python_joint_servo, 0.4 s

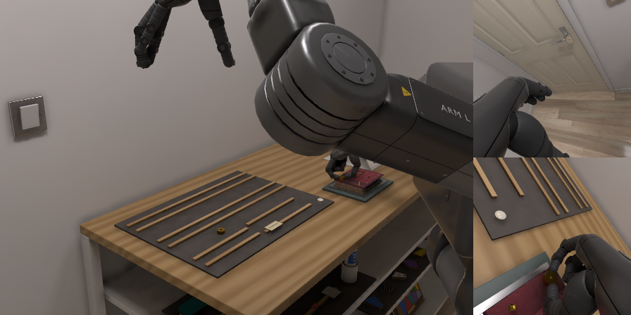R joints -44 38 64 83 84 -66 -52, 129 -678 36, 0 0 -100, 100 -8 0, 5, tips 13 33 108, 21 61 109, 6 44 69, -10 41 62, -21 40 56. L joints 112 22 -61 88 74 -112 59, 465 82 531, 0 0 -100, -100 0 0, 96, tips 15 12 123, 21 -106 124, 4 -106 125, -13 -107 122, -28 -104 102. Torso joints 360. Base. Camera 331 787 646, 8 -93 -35, -100 -9 0
right.servo_j([-0.769, 0.661, 1.109, 1.454, 1.461, -1.150, -0.912])
right.gripper.move(0.005)
right.move_thumb(0.013, 0.033, 0.108)
right.move_index(0.021, 0.061, 0.109)
right.move_middle(0.006, 0.044, 0.069)
right.move_ring(-0.010, 0.041, 0.062)
right.move_little(-0.021, 0.040, 0.056)
left.servo_j([1.948, 0.391, -1.062, 1.538, 1.287, -1.950, 1.029])
left.gripper.move(0.096)
left.move_thumb(0.015, 0.012, 0.123)
left.move_index(0.021, -0.106, 0.124)
left.move_middle(0.004, -0.106, 0.125)
left.move_ring(-0.013, -0.107, 0.122)
left.move_little(-0.028, -0.104, 0.102)
torso.move(0.360)
base.move(0.000, 0.000, 0.000)

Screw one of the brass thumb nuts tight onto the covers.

right.servo_j([-0.770, 0.660, 1.108, 1.458, 1.459, -1.149, -0.910])
right.gripper.move(0.007)
right.move_thumb(0.019, 0.030, 0.107)
right.move_index(0.018, 0.063, 0.108)
right.move_ring(-0.010, 0.041, 0.061)
right.move_little(-0.022, 0.040, 0.055)
left.servo_j([1.947, 0.392, -1.062, 1.539, 1.287, -1.950, 1.029])
